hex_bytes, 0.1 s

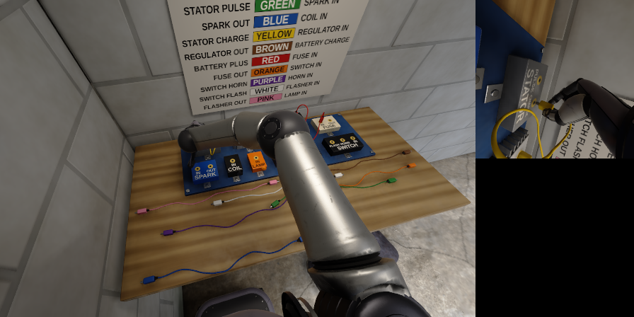R -115 530 540, 52 68 52, -70 -1 72, 3, tips 13 28 104, 13 49 105, 6 38 53, -9 36 47. Base. Head -14 52. Camera 612, 0 78 62, 100 0 0

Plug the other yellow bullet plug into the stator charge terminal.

80C7FF80C800800800FFC800800800800800800800800800800800800800800800800800
